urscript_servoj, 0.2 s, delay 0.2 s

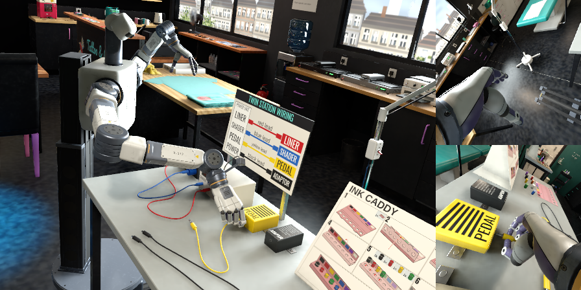R joints 69 70 -79 87 43 -65 95, 614 -534 20, 22 7 -97, 48 -87 5, 2, tips 18 35 105, 20 57 107, 7 45 62, -10 43 56, -22 42 51. L joints 96 98 -40 135 107 -101 41, 300 360 322, 0 0 -100, -100 0 0, 96, tips 15 12 123, 21 -106 124, 4 -106 125, -13 -107 122, -28 -104 102. Torso joints 681. Base. Camera 536 -1699 726, -1 94 -35, 99 5 11
servoj([1.1972, 1.2134, -1.3752, 1.5126, 0.7445, -1.1272, 1.6542]) # right
rq_move(251) # right
set_thumb([0.018, 0.035, 0.105]) # right
set_index([0.020, 0.057, 0.107]) # right
set_middle([0.007, 0.045, 0.062]) # right
set_ring([-0.010, 0.043, 0.056]) # right
set_little([-0.022, 0.042, 0.051]) # right
servoj([1.6832, 1.7043, -0.6968, 2.3536, 1.8659, -1.7634, 0.7085]) # left
rq_move(0) # left
set_thumb([0.015, 0.012, 0.123]) # left
set_index([0.021, -0.106, 0.124]) # left
set_middle([0.004, -0.106, 0.125]) # left
set_ring([-0.013, -0.107, 0.122]) # left
set_little([-0.028, -0.104, 0.102]) # left
set_torso([0.681])
set_base([0.000, 0.000, 0.0000])

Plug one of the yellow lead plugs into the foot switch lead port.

servoj([1.2008, 1.1887, -1.3725, 1.4937, 0.7407, -1.1358, 1.6539]) # right
rq_move(255) # right
set_thumb([0.021, 0.051, 0.096]) # right
set_index([0.021, 0.042, 0.099]) # right
set_little([-0.021, 0.041, 0.052]) # right
servoj([1.6820, 1.7036, -0.6981, 2.3527, 1.8641, -1.7624, 0.7080]) # left
